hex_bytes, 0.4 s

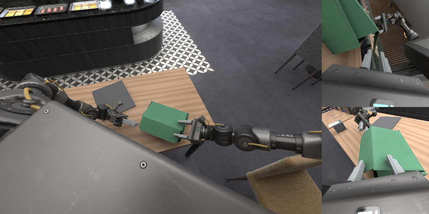R 91 606 246, -82 47 32, 35 -3 94, 66. L -145 634 282, 93 0 -37, -20 -85 -48, 22. Base. Head 26 58. Camera 749, 0 85 53, 100 0 0

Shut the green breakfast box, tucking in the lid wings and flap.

80080080080080080067580B7E686380C816801CCE800800800800800
